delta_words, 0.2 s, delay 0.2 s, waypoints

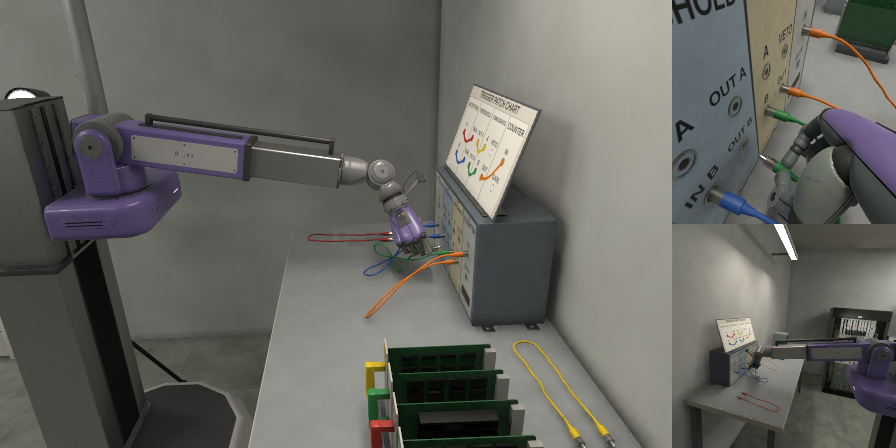R 209 530 1100, 48 86 17, 5 17 -98, 0, tips 18 38 104, 19 56 103, 7 33 70, -8 28 65, -17 31 57. Base. Camera 589, -2 37 93, 100 5 0

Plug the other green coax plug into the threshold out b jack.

R right 3 up 5 near 1 tipaway 0t504524480i506477480m500500500r500500499l501500502 B500500500
